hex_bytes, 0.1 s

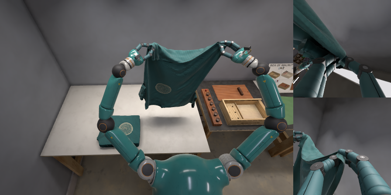R 415 442 767, -70 -20 68, 70 -33 63, 0, tips 0 -6 145, 12 -2 145, -12 5 147. L 17 453 766, 69 -18 70, -60 -69 41, 0, tips 0 5 146, 12 -5 147, -12 -6 148. Base. Camera 1201, 0 76 65, 100 1 0

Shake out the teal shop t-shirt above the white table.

800800800800800800FFF800800800800800800800800800800800800800800800FFF800800800800800800800800800800800800
